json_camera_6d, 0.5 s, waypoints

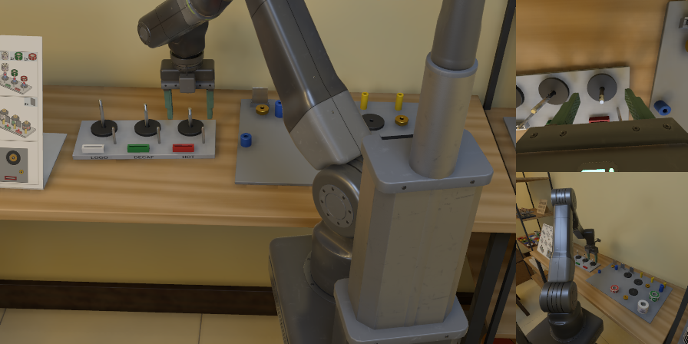R -148 -129 1633, -1 78 62, 100 -1 3, 74. Base. Camera 975, 1 -78 -62
{"arm": {"position": [-0.148, -0.129, 1.633], "rotation": [-0.030, -0.623, 0.781, 0.999, -0.008, 0.033], "gripper": 0.074}, "base": [0.000, 0.000, 0.000]}

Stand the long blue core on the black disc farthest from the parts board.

{"arm": {"position": [-0.057, -0.165, 1.616], "rotation": [-0.030, -0.622, 0.782, 0.999, -0.009, 0.032], "gripper": 0.045}, "base": [0.000, 0.000, 0.000]}
